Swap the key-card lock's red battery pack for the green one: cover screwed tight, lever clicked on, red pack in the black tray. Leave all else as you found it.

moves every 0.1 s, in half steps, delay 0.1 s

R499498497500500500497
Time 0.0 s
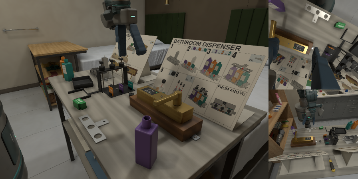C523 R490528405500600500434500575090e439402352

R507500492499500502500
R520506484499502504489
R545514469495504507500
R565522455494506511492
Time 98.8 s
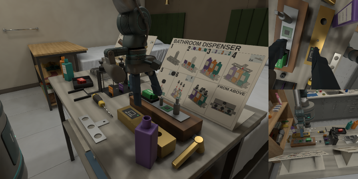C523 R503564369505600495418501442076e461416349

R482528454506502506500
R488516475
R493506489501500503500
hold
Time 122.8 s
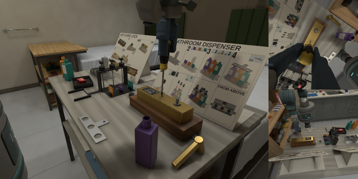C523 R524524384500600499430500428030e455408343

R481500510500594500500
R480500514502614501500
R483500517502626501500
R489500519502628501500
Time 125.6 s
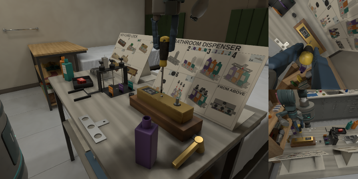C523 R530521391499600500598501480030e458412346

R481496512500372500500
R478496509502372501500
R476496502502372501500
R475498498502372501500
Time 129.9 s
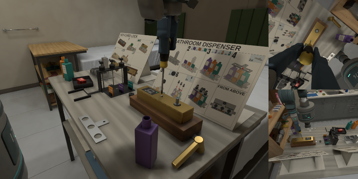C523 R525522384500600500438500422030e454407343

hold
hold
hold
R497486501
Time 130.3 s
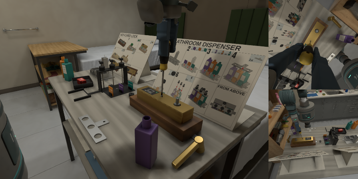C523 R524524384501600500437500422030e455408343

R497478501
R497478501
hold
hold
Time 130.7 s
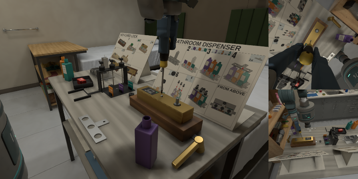C523 R524521384500600500438500422030e454407343

hold
hold
R499498497
R499502497
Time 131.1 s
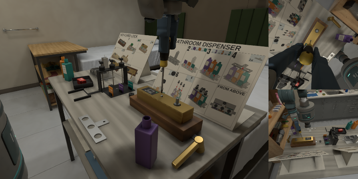C523 R525521384500600500438500422030e454407343

R499508497
R496512499
R496508499
hold
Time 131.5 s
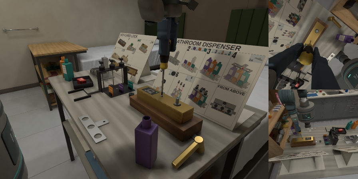C523 R525523384500600500437500422030e455407343

R498498499
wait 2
R489498502500548500500
R480500503500596500500
R478500509500624500500
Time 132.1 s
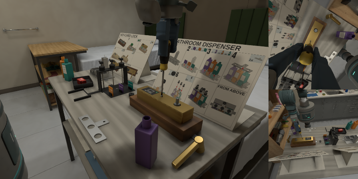C523 R524524384500600500423500436030e455408343

R481500512500626500500
R486500516501626503500
R490500518502626501500
R493500519502628501500
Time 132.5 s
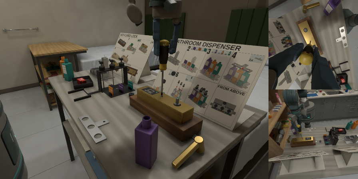C523 R521524387501600500401501517030e453407344

R500500519500628500500
R504500518502626501500
R509500516502626501500
R512500513501628498500
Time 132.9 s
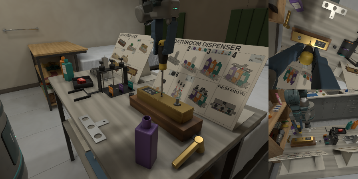C523 R521524391500600499450501587030e454408346

R515500512501628498500
R517500506501626498500
R518500502501626498500
R518500496501628498500
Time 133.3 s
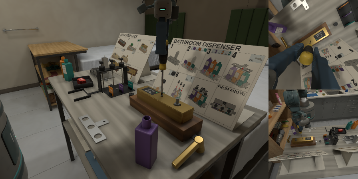C523 R525524393499600500534501594030e456411348

R520500492499628497500
R517500487499626497500
R514500484499626497500
R511500481499628497500
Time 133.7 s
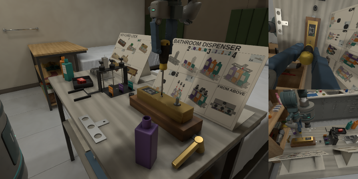C523 R529524392499600500594501534030e458413347

R507500479498628499500
R503500480498626499500
R496498482496618499500
R494490487496578499500
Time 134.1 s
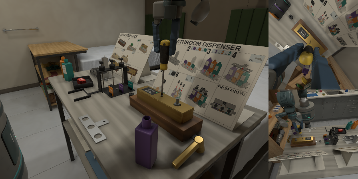C523 R530524388500600501586501449030e459412345

R495482496498528499500
R499480504497476501500
R499488510499440502500
R497496516500408500500
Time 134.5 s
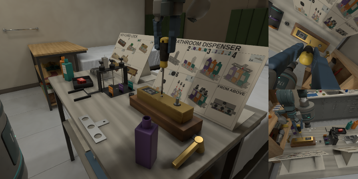C523 R530522387500600500580500440030e458411345

R493496519502386501500
R489496519502374501500
R486496516502372501500
R481498512502372501500
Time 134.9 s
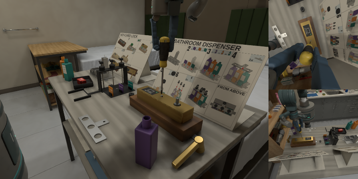C523 R529522391500600500599500514030e458412347

R478496509502372501500
R475496504502372501500
R477496498500372500500
R479498493500372500500
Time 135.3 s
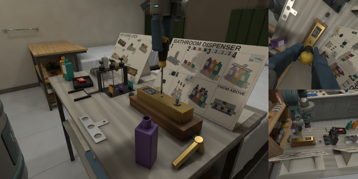C523 R525522393500600500552500585030e456410347

R480496491499372502500
R482496485499372502500
R485496482499372502500
R488498479499372502500
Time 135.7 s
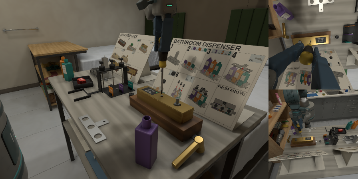C523 R522522391500600500467500594030e453408346

R493496478500372500500
R497496478502370501500
R501496479499370502500
R507498481499372502500
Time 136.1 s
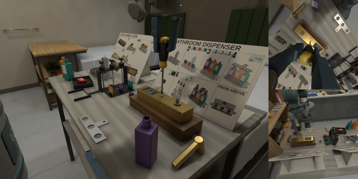C523 R521522387500600500406500534030e452406344

R512498485500372500500
R515498488500372500500
R513496492500376500500
R510498497500408500500
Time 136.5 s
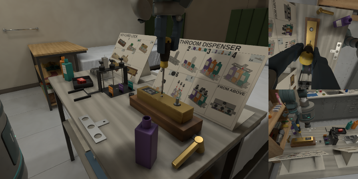C523 R523522384500600500414500449030e453406343

R505498498501446498500
R500500500501478498500
R498500499
R496508499500498500500
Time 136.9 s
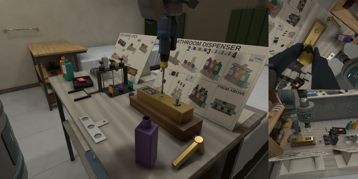C523 R525522384500600500437500422030e454407343

R498514499
hold
hold
R496500499
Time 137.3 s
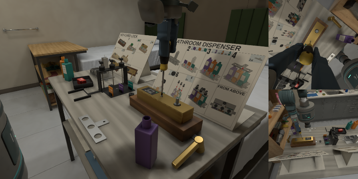C523 R525524384500600500438500422030e455408343

hold
hold
R489502500500548500500
R480504503500598500500
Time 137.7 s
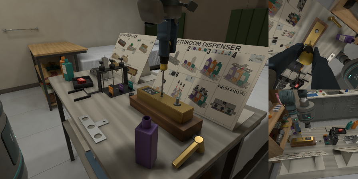C523 R525524384500600500437500423030e455408343

R476504508500626500500
R481504512500626500500
R486504516499628502500
R490504518501628503500
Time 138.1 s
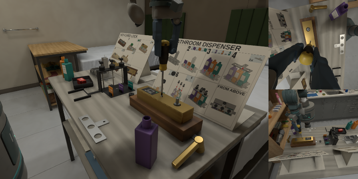C523 R521524386501600500400501495030e453407344

R493504519502628501500
R498504518502628501500
R504504518500628500500
R509504518500628500500
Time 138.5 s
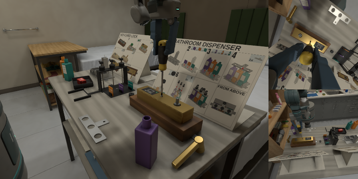C523 R521524390500600499432501574030e453408346

R512504515501628498500
R514504509501628498500
R518504504501628498500
R519504500501628498500
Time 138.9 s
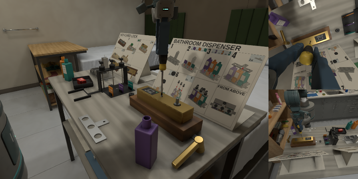C523 R524524393499600499513501599030e455410348

R518504496501628498500
R518504491499628497500
R517504489499628497500
R514504484497630497500
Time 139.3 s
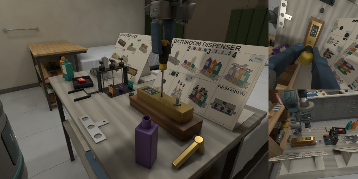C523 R528524392499600500584501554030e458412348

R511504481497630497500
R508504477497628497500
R502504477498628499500
R497502480496620499500
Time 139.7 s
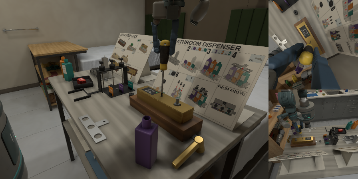C523 R530524389499600501595501469030e459413346

R494494487496580499500
R496486494498528499500
R497484503498478499500
R499486510500442500500
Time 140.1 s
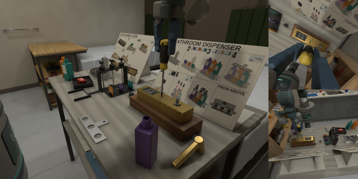C523 R530523387500600500573500432030e458411345

R496494518500408500500
R493496519501386503500
R488498517500374500500
R484496516502372501500
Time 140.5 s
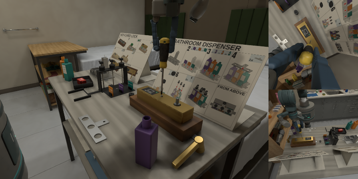C523 R529523390499600500600501491030e458412346

R481496512502372501500
R478496507502372501500
R478498503500372500500
R477496498500372500500
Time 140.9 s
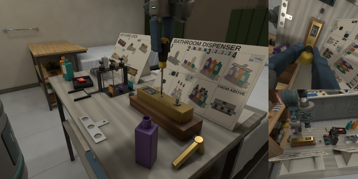C523 R526523393500600500570500571030e456411347

R477496494499372502500
R478496490501372503500
R482498485501370503500
R485498482500370500500
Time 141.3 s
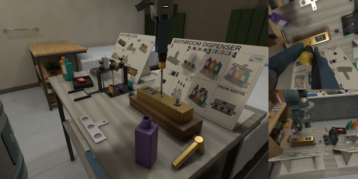C523 R522522392500600500489500599030e454409347

R490498480500372500500
R495496479500372500500
R499496478499372502500
R503496480499370502500
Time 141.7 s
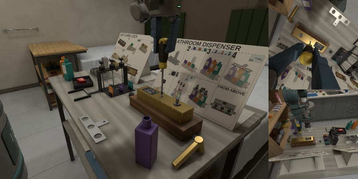C523 R521523388500600500416500554030e453407345

R507498481500370500500
R510498482500372500500
R513496488500372500500
R513496492500378500500
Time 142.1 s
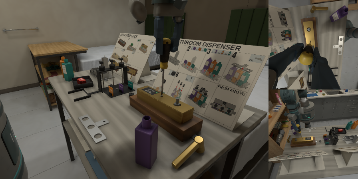C523 R523523384500600500405500469030e453406343

R510498497500408500500
R505498498500446500500
R500498500501476498500
R498502499
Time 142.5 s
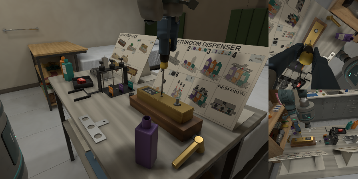C523 R525523383500600500436500423030e455407343

R496508501
R496514499
R498510499
hold
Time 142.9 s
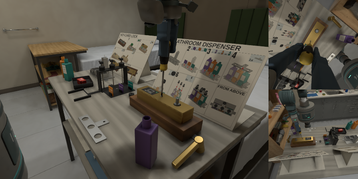C523 R525524383500600500438501422030e455408343

hold
R489504502500548500500
R480506503498596499500
R476506508498626499500
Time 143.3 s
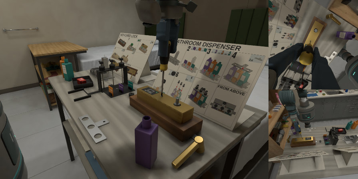C523 R524524384500600500423501436030e455408343

R481506512500628500500
R486506516501628503500
R490506518502628501500
R493506519502628501500
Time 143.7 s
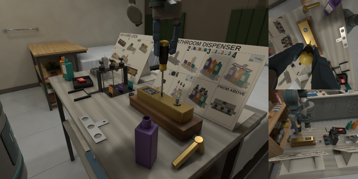C523 R521524387501600500401501517030e453407344

R498506518500628500500
R504506518502628501500
R509506516502628501500
R512506513503628499500
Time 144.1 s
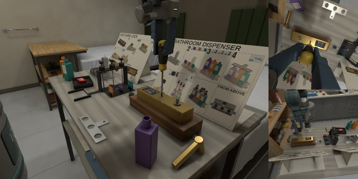C523 R521524391500600499450501586030e454409347

R516506510501628498500
R517506506501630498500
R518506502501630498500
R518506496499628496500
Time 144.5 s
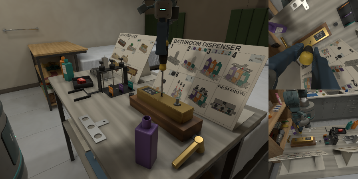C523 R525524393499600500535501594030e456411348

R520506492499628497500
R517506487499628497500
R514506484499628497500
R509506480497628497500
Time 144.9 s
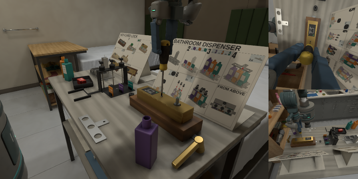C523 R529524392499600500594501534030e459413348

R508506477497628497500
R502506477498628499500
R497504480496620499500
R494496487496580499500
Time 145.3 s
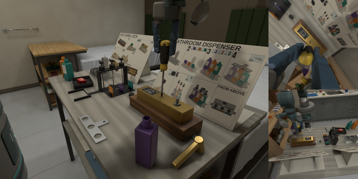C523 R530525388499600501586501450030e459413346

R496488494498530499500
R497486503498478499500
R497486508500442500500
R497492516500408500500
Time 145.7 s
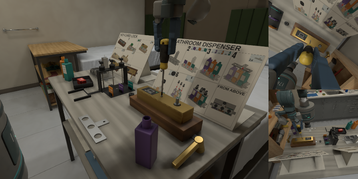C523 R530523387500600500580500440030e458411345

R495496520500386500500
R489498519500374500500
R484498516502372501500
R479496512502372501500
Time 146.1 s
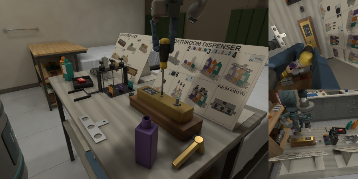C523 R529523391500600499599500513030e458412347

R478496507502372501500
R477496505500372500500
R477498498499372502500
R477498494499372502500
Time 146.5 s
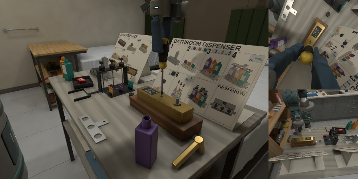C523 R525523393501600500552500585030e456411347

R479496488501372503500
R482496485501372503500
R485496482500372500500
R490498481500372500500
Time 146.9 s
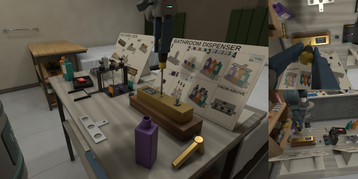C523 R521523391500600500467500594030e454408346

R493496478500370500500
R497496478499370502500
R503498480500372500500
R507498481500372500500
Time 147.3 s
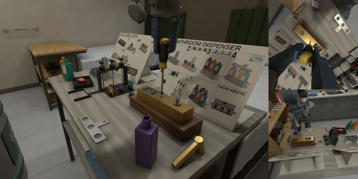C523 R521523387500600500406500534030e453406344

R510498482500372500500
R514496486500370500500
R513498492500376500500
R510496497500408500500
